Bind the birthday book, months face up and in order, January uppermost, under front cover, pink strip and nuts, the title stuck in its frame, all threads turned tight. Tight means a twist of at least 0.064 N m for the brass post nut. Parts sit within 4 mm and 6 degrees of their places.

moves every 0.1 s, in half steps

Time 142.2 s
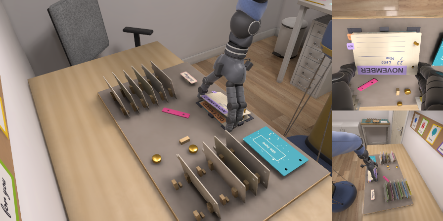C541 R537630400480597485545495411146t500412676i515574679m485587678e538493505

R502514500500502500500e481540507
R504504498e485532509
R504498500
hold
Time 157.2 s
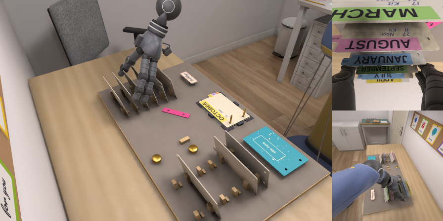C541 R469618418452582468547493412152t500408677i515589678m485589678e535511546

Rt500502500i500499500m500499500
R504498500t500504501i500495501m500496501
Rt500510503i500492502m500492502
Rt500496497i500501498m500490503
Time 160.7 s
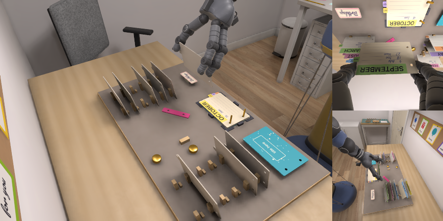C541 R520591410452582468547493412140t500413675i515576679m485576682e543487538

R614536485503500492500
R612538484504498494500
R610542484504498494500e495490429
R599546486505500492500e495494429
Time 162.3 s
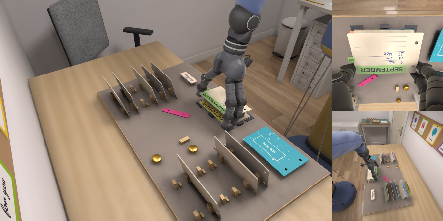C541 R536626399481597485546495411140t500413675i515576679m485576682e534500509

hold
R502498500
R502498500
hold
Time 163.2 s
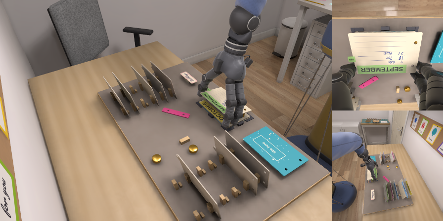C541 R537627400481597485545495411140t500413675i515576679m485576682e534501510

R502506500
R502508500
R502514498
R502518498e496510494
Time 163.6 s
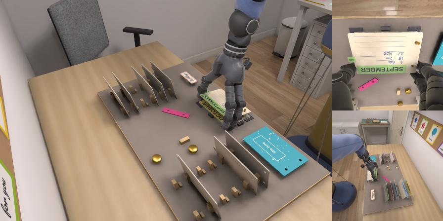C541 R537630400481597485545495411140t500413675i515576679m485576682e533503510

R504512500
R504502500
R502498500
hold
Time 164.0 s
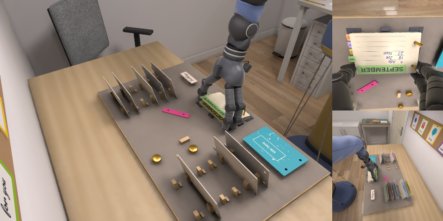C541 R537632400481597485545495411140t500413675i515576679m485576682e533503509

hold
hold
R502496498t500501500i500497500
Rt500501500i500500501
Rt500498500i500502500m500502500
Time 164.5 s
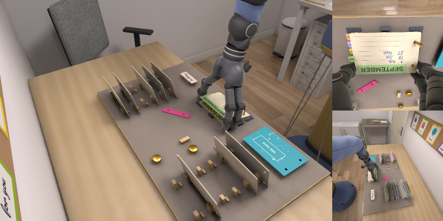C541 R537632400481597485545495411141t500413675i515577678m485576682e533503509

R502496500t500497500i500503500m500503500
Rt500496500i500503500m500505500
R504492500t500497501i500509500m500510497
R504478498t500488496i500519495m500521490
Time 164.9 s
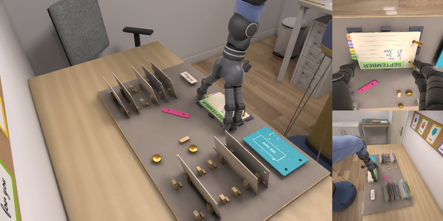C541 R537631400481597485545495411151t500408675i515583679m485582681e533502509

R502460500t500485493i500521491m500522488
R500430504500500502500t500489493m500517490
R493410515497500508500t500494496i500508495m500508496e521452534
R475408538495502518500m500503498
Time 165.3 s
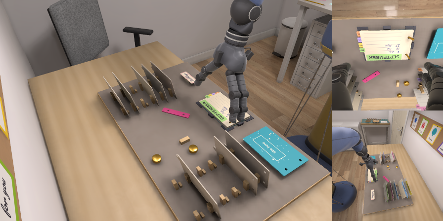C541 R535619401478596484545495411152t500395668i515603670m485604670e536495514

R459424559492502525500
R440442572490502529500e517486596
R426458573490502529500
R415476564488502523500
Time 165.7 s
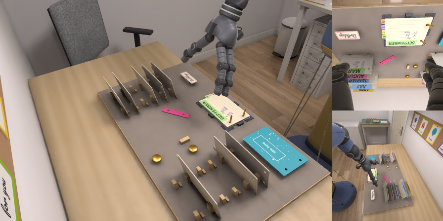C541 R523606415460589478545497411152t500393668i515604670m485604669e540491533

R406494555489500515500e502548606
R398508546487498509500e502560600
R398512542487498507500e505564599
R399514540486498505500e507566591
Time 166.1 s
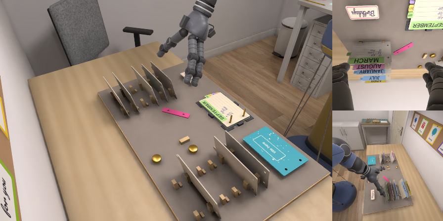C541 R502607425454584470546493411152t500394668i515604670m485604669e541501554

R405512537486498505500
R428510527490498503500
R455504517494500502500
R479500506496500502500
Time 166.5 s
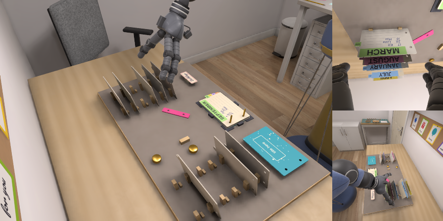C541 R487609430454581464547487413152t500394668i515604670m485604669e542510565

hold
hold
R502496498
hold
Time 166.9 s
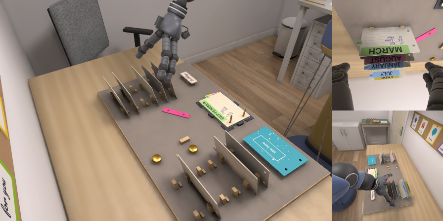C541 R485609431453580462547487413152t500394668i515604670m485604669e543511567

hold
hold
R502512498t500507505i500492506m500493505
R500528496i500490507m500490507
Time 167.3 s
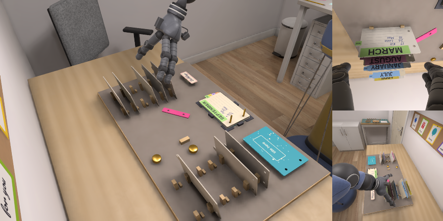C541 R485611431453580463547487413152t500397670i515601672m485601671e542512566

R498536494t500508505i500494504e491516489
R499536492500500500500t500507504i500495503m500496503
R500532494t500504502i500496502m500499500
R500526496500500498500t500508503i500492503m500496501
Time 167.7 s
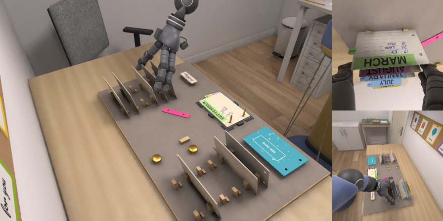C541 R484619430453580463547487413152t500405675i515594677m485595676e540515564

R502512498t500501500i500498501m500497501
Rt500503501i500496501m500495502
R504498498t500497499i500503499m500501500
hold
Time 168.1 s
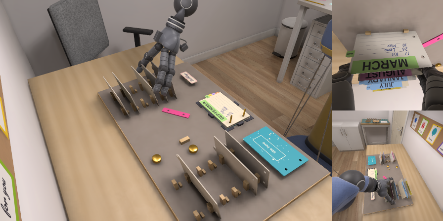C541 R484620429454580463547486413152t500406675i515592677m485592677e540516564

hold
hold
Rt500495497i500498500
Ri500494502
Rt500497498i500494502
